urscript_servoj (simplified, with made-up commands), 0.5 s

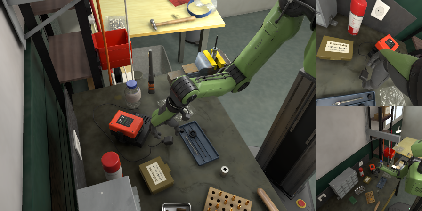R joints 13 13 105 -101 39, 487 -251 850, -20 19 -96, 74 -61 -27, 52, tips 15 13 124, 23 80 125, 6 80 125, -10 40 66. Torso joints 734. Camera 852 206 1678, -38 -54 -75, -81 58 0
servoj([0.2258, 0.2217, 1.8275, -1.7545, 0.6782])
rq_move(117)
set_thumb([0.015, 0.013, 0.124])
set_index([0.023, 0.080, 0.125])
set_middle([0.006, 0.080, 0.125])
set_ring([-0.010, 0.040, 0.066])
set_torso([0.734])

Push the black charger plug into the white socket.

servoj([0.2026, 0.2189, 1.8298, -1.7079, 0.6664])
set_thumb([0.015, 0.014, 0.124])
